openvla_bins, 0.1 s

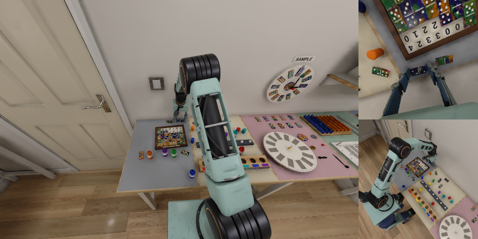R 8 2 885, 0 61 79, -100 -2 1, 55. Base. Head -3 45. Camera 1499, 0 -71 -71

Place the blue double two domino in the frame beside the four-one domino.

128 128 128 128 128 128 84 128 128 128 128 128
